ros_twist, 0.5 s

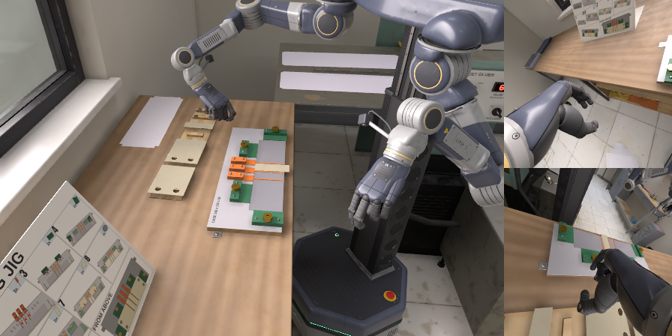R 424 -323 912, -9 -8 -99, -54 84 -2, 29, tips 15 17 107, 16 77 108, 6 43 74, -10 40 66, -22 40 59. L 341 339 996, 0 0 -100, -94 -34 0, 34, tips 15 -22 125, 24 -71 126, 6 -71 126, -10 -41 66, -21 -39 60. Base. Camera 825 786 1578, -34 -72 -60, -91 42 1

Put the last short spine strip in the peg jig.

right_twist: {linear: {x: 0.091, y: -0.147, z: -0.001}, angular: {x: 0.03, y: -0.12, z: -1.23}}
right_gripper: {position: 0.029}
right_thumb: {thumb_x: 0.000, thumb_y: 0.000, thumb_z: 0.000}
right_index: {index_x: 0.000, index_y: 0.000, index_z: 0.000}
right_middle: {middle_x: 0.000, middle_y: 0.000, middle_z: 0.000}
right_ring: {ring_x: 0.000, ring_y: 0.000, ring_z: 0.000}
right_little: {little_x: 0.000, little_y: 0.000, little_z: 0.000}
left_twist: {linear: {x: 0.000, y: -0.001, z: 0.000}, angular: {x: 0.00, y: 0.00, z: 0.00}}
left_gripper: {position: 0.034}
left_thumb: {thumb_x: 0.000, thumb_y: 0.000, thumb_z: 0.000}
left_index: {index_x: 0.000, index_y: 0.000, index_z: 0.000}
left_middle: {middle_x: 0.000, middle_y: 0.000, middle_z: 0.000}
left_ring: {ring_x: 0.000, ring_y: 0.000, ring_z: 0.000}
left_little: {little_x: 0.000, little_y: 0.000, little_z: 0.000}
cmd_vel: {linear: {x: 0.000, y: 0.000}, angular: {z: 0.000}}
